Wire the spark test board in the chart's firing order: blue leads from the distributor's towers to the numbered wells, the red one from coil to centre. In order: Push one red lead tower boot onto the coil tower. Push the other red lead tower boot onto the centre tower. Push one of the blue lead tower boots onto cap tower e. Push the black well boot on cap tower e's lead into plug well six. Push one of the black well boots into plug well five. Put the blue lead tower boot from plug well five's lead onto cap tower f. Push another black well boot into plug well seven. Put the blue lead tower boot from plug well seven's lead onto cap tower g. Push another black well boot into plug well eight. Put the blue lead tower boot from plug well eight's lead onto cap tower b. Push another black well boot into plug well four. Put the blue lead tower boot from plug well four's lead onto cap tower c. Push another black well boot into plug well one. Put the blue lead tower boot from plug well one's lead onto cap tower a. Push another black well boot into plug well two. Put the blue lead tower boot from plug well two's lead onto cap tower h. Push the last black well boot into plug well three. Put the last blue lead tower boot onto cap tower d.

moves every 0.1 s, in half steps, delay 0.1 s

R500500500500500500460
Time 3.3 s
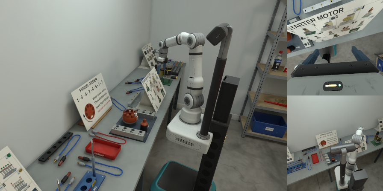C527 R548651666500600500548499588110e589566586

R488496486495508504460
R469490461488520506460
R447490434477534507460
R430498411467544510460
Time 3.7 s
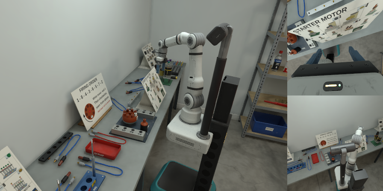C527 R542650659497600493558508581082e589566585

R418506400463550509460
R412510395461552508460
R407512394461552505468
R405514397460552502500
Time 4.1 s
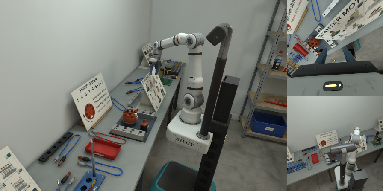C527 R525652638485594471581529551046e586566584

R402516400460550500500
R403520403461550498500
R404524404464550495500
R404530404466550492500
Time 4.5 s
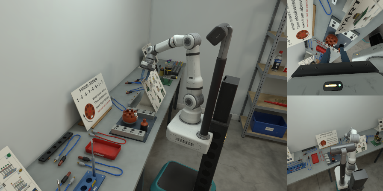C527 R506656619473585455593535511032e581567585

R406534406466550489500
R408540410467552487500
R412544410469554484500
R414548409472556481500
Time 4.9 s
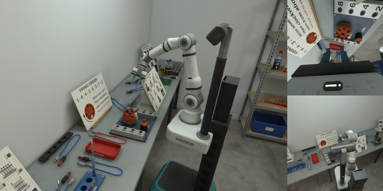C527 R487664600463577448592524471032e573569585

R418554410471556478500
R421562412474558478500
R426566416478560476500
R430570417481560475500
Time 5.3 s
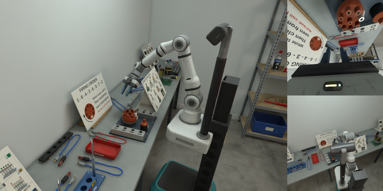C527 R471675582455575451575502434032e563572583

R432576421484562475500
R435582423487564477500
R434584425493564480500
R435584427499564482500
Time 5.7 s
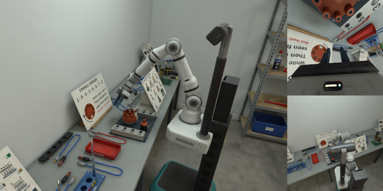C527 R457691567449579465540485409032e550577576

R433584429505566486500
R433582429513566493500
R439570431516560499500
R446554436518552503500
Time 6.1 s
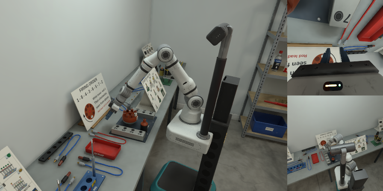C527 R444707552445583494496490401032e535587561

R457540444517544508500
R466534452516534509500
R472530464511524508500
R476528482506514505500
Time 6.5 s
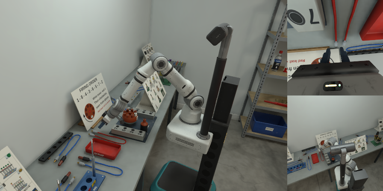C527 R436715542442580516472499404032e528596548

R484520495503508502500
R493510500
hold
hold
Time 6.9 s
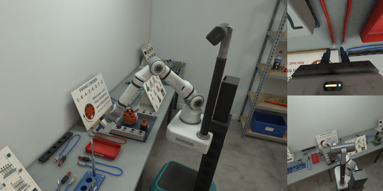C527 R434718542442579519468500405032e525600546

R498502503
R482520511502498501500
R467540520502496501500
R465546519
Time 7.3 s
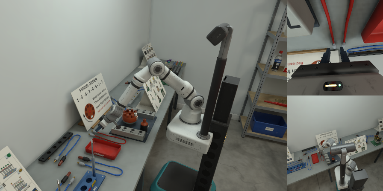C527 R431722544441579519470500405032e522603547

R472536514
R482522507
R488516503
R493508502
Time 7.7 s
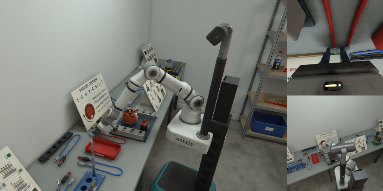C527 R426728546441579519470500405032e518609548

R497502500
hold
R498502499499500502469
hold
hold
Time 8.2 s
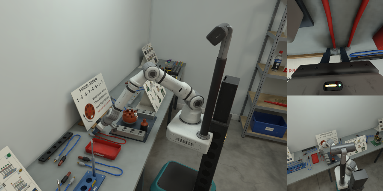C527 R426728546441578519470500405030e517609548

hold
hold
hold
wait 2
R505476496500498500500
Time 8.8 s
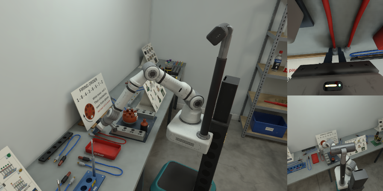C527 R426728546441578519470500405017e517609548

R509448494504496501500
R501412498513490503500
R490394503522484504500
R474378508532478504500
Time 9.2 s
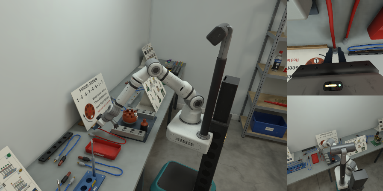C527 R426713545438576521476507403017e524600548

R470370513539474505500
R469366514543474503500
R472366517546474500500
R479366517546474495500
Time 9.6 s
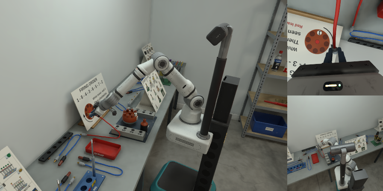C527 R420686548432567530493535407017e532591550

R488366516548474494500
R496366515547474491500
R503366512547474488500
R514368511546472482500
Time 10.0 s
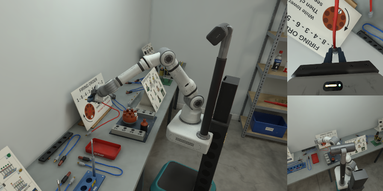C527 R419659551430560538512563423017e541584551

R526368509547472478500
R536372505548472474500
R550378500547470471500
R566390493545468467500
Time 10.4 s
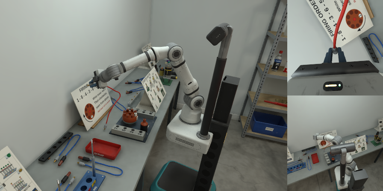C527 R426633552432559544537579452017e552577553

R584402486544466463500
R602432475539466459500
R617466469537468455500
R624508469532474454500
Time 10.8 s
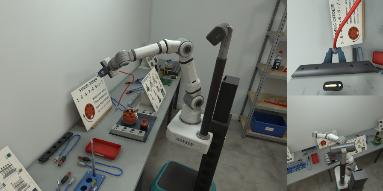C527 R446618548438564546566574486017e568570555

R623540473528480456500
R619564483526486457500
R617576491524490458500
R614584502525492461500
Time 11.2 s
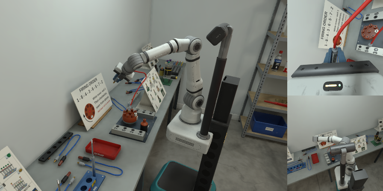C527 R470629544452571552585552507017e578567557

R611586509526494462500
R609586518526496462500
R607588521528496463500
R602590528528498466500
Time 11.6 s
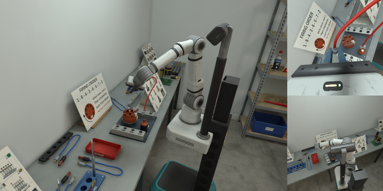C527 R492645547468570563595527518017e582566557

R597592531527498468500
R586600533523498473500
R571608529521498479500
R549614522517500485500
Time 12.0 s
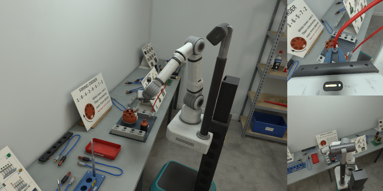C527 R510665553479563575597506522017e578568552

R529614512509500492500
R515604507504500495500
R509586504
R506566502498500499500
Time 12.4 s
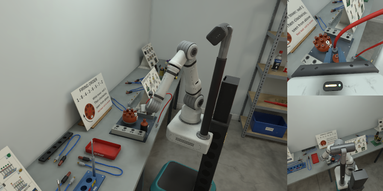C527 R514686555482560578597500523017e565574541

R504548501
R502526501
hold
R500500500
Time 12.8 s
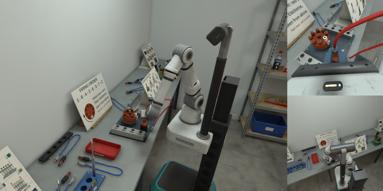C527 R514693555482561577597500523017e561576538

hold
hold
hold
hold
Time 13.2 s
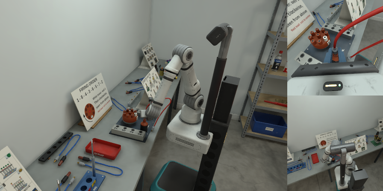C527 R514693555482561577597500523017e561576538

R498508506501500498500
R497516510
R497518510
R499514504501500498500
R500514500
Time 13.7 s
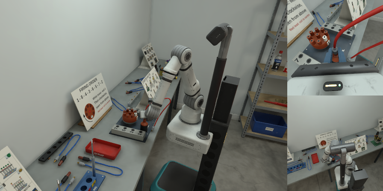C527 R514696556483561577597499523017e558578537

R500514497
R500510500
hold
hold
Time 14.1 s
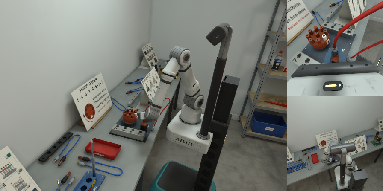C527 R514698556483560578597499523017e557579535

hold
R499512502
R500522503
R499528504
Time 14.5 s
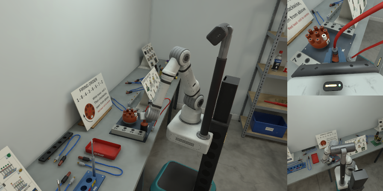C527 R514699556483560578597499523017e556580535

R498532506
R498526506
R498524506
R500514503
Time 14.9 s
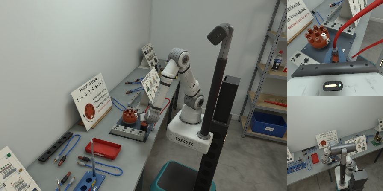C527 R514700556482559579597499523017e555581533

R500502500
R500498500
hold
hold
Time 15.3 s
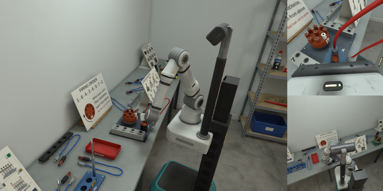C527 R514700556483560578597499523017e556580535

hold
hold
hold
hold
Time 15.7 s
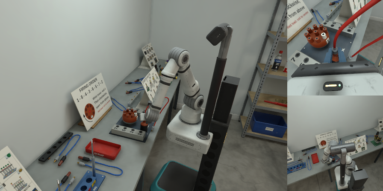C527 R514700556483561578597499523017e556580535

hold
R500500500
hold
hold
hold
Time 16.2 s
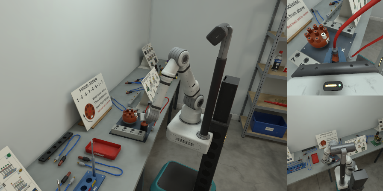C527 R514700556483561578597499523017e556580534

R500500500500500500510
R500500500500500500509
hold
hold
R500498500
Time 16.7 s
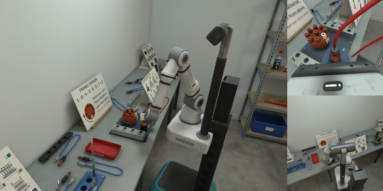C527 R514700556483561578597499523026e556580534

R501496496
R502492491
R503484480
R503472467
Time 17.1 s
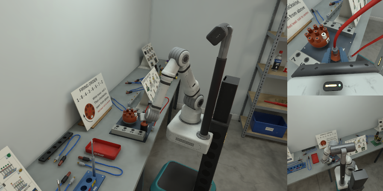C527 R514699555483561578597499523026e557580534

R497456448499494504500
R478442443500484507505
R430438459499466517500
R388442482500450523500
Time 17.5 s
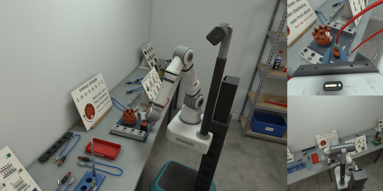C527 R511689545475560576595502530031e564576536

R368448495502440524500
R371452497503436522500
R384454494507432520500
R396456491511432516500
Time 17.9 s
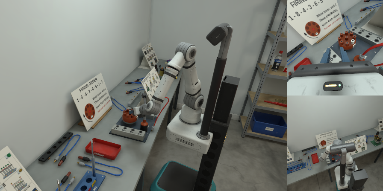C527 R486679544438552558574516565031e566573544

R412460490514434511500
R426464491518436509500
R442470496522438507500
R453476502526440505500
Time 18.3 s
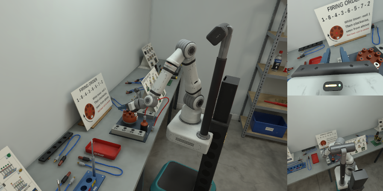C527 R469671542414542529537511592031e567571551

R462480511529446505500
R468484519532450504500
R473486525534452505500
R479490531535454504500
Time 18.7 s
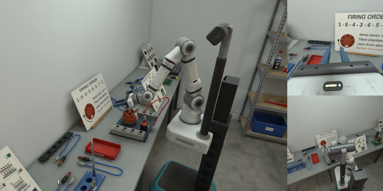C527 R461667544407536504500491600031e567570559

R484494538536456505500
R490496543537458508500
R498502546537458508500
R504508548535458507500
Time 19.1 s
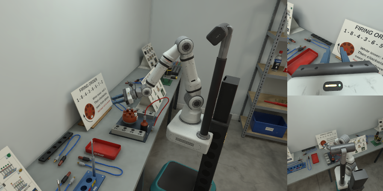C527 R458666552407533484472466590031e565570566

R512514547534456505500
R523520543530454503500
R536526538530452500500
R549534535528450499500
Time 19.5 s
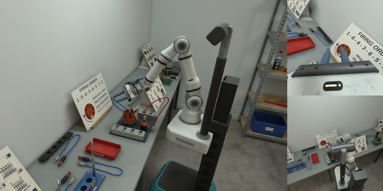C527 R461669562414537464449446567031e563571575

R564544529526448495500
R577552524523444490500
R593558516523442487500
R606564513523438483500
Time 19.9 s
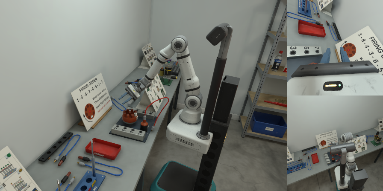C527 R475678568434548443427440533031e562572583

R617566509521438479500
R622566508520436477500
R627564509518436476500
R626564510518436473500
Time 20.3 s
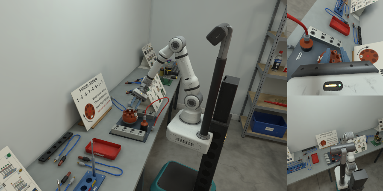C527 R499691570469564430414449491031e559574589

R624564512518440473500
R614566506515446477500
R587566488511460483500
R556562472506474489500
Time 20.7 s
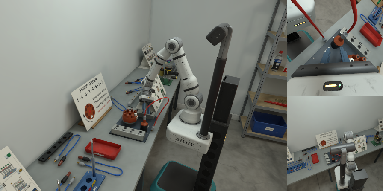C527 R523704572508574433419466453031e553578592

R531552466504486495500
R517538471
R508520483
hold
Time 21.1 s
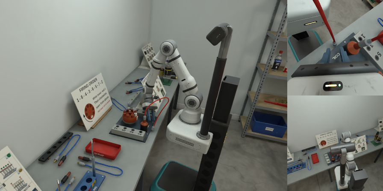C527 R529714566516574435422470445031e546582591

hold
hold
R507520478499500502500
R514540458497500500500
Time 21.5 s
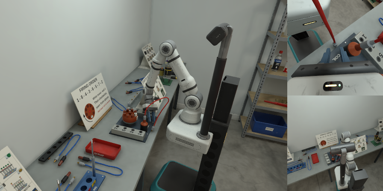C527 R529715565516574435422469445031e545583591

R515544454497500500500
R510534467
R507524480
R505516486
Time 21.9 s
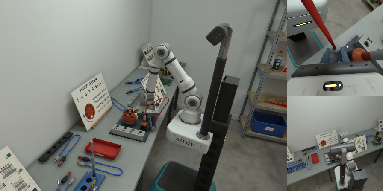C527 R531723557516574434422468446031e537588590

R502508491
hold
hold
R499498502500500500469
hold
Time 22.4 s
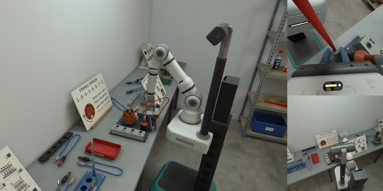C527 R532724556516574434422468446031e536589589

hold
hold
hold
hold
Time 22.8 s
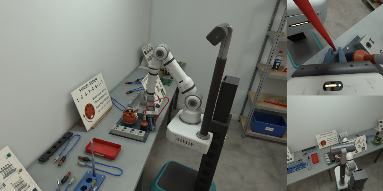C527 R531724556516574434422468446018e536589589

hold
hold
R492480514503508500500
R481460531507518498500
R468438549512534497500
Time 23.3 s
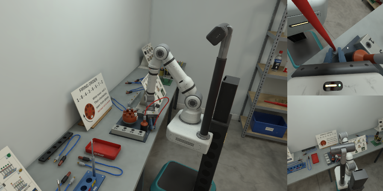C527 R530722558514574435420469448017e541585590

R455428559514548495500
R443420562513558493500
R434418563510562490500
R419418554505562484500
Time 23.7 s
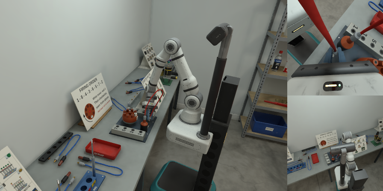C527 R521707570495580440406477476017e560574587

R407422542497560480500
R397434527491550478500
R395446516486538479500
R404470504483520482500
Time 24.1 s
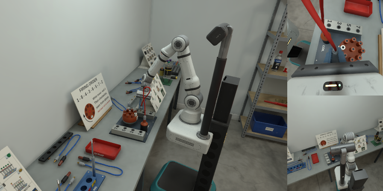C527 R502692578484581443401490514017e562573585

R418492498481506488500
R444514495485498493500
R468524496490496497500
R488518499
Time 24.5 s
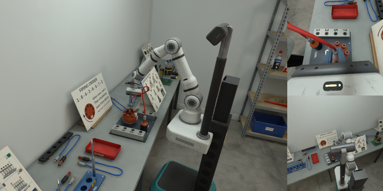C527 R487691578488575435402500518017e550579590

hold
hold
hold
hold
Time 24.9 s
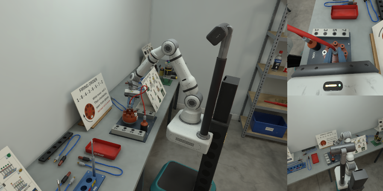C527 R486693578488574434402500517017e549580590

R504512495
R506522492
R504522491
R502516497
